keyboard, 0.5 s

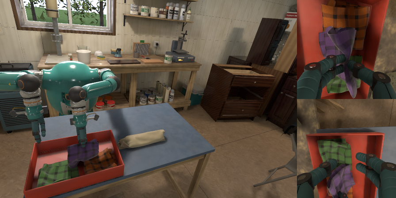R -418 518 552, 9 98 -20, -41 22 88, 36, tips 0 -27 146, 12 26 147, -12 26 147. L -243 565 575, 15 94 -30, 40 -33 -85, 0, tips 0 8 143, 12 -8 145, -12 -10 145. Base. Camera 689, 5 46 89, 99 -11 0

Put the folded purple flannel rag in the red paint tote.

R> x1 L> d10 f23 s20 k2 l1
